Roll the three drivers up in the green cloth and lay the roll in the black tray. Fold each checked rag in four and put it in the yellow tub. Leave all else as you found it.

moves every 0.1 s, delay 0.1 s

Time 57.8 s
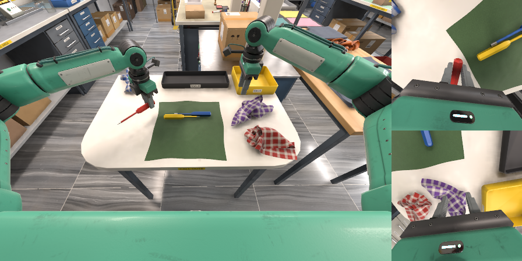C553 R555594381500600499501501600045e622554318 L459605368500600500571500430022e381552316 E500552

L532499491500515500500
L531500492500513500500
L532499492500513499500
L533500492500514500500
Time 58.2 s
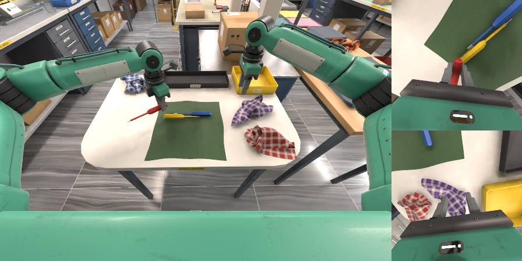C553 R555594381500600499501501600045e622554318 L473605364500600500555500416022e389552322 E500552

L534500492500514500500
L536500493500514500500
L535500493501514500500
L534501492501515500500e527498512
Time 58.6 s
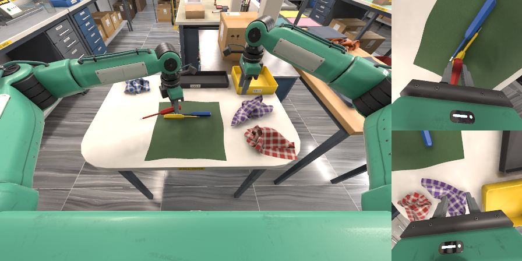C553 R555594381500600499501501600045e622554318 L488606361500600500535500407022e400552328 E500552

L533501493500514499500
L533501494500513499500
L531502494500512500500
L528502494500511500500
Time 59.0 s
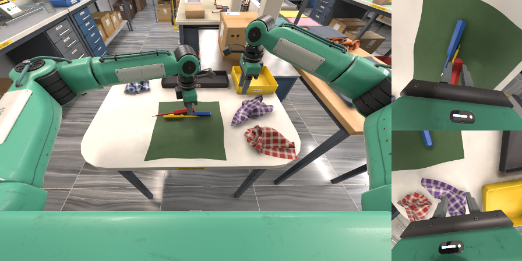C553 R555594381500600499501501600045e622554318 L502606359500600500516500401022e412552332 E500552

L525502495500510500500
L523502495500509500500
L519503496501507500500
L515503497501505499500
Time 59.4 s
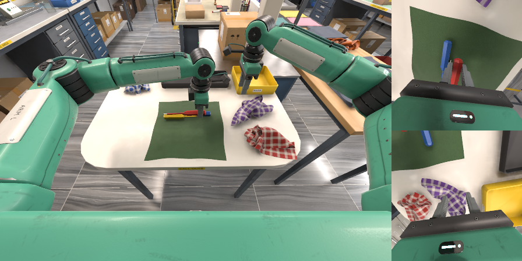C553 R555594381500600499501501600045e622554318 L511608357500600500503500400022e421553334 E500552

L510503498500504499500
L507503498500502500500
L504506499
L503509500
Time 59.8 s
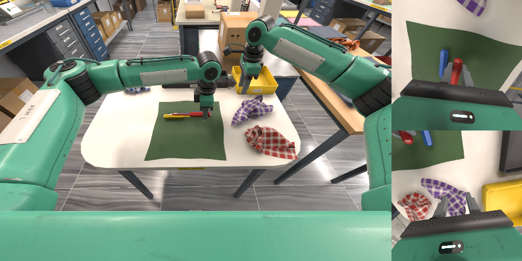C553 R555594381500600499501501600045e622554318 L515610356500600500499500400022e424554335 E500552

L502511500e505503501
L502512500
L501510500
L500508500
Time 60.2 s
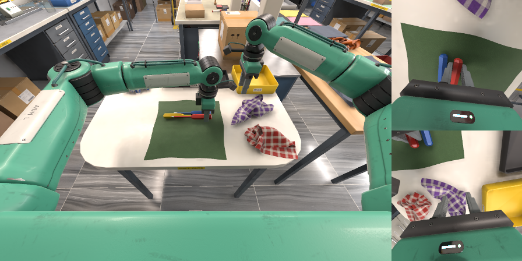C553 R555593381500600499501501600045e622553318 L516614357500600500499500400022e425555335 E500552

L499505499
L499502499
hold
hold
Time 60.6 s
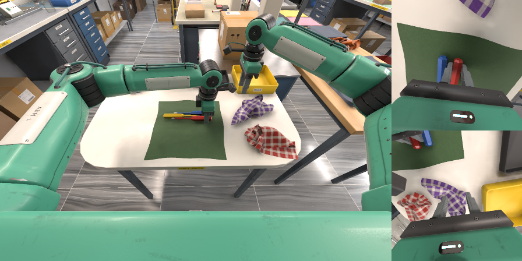C553 R555593381500600499501501600045e622553318 L516616357500600500500500400022e425556335 E500552

hold
hold
hold
L498499499
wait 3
L499499499500500500510
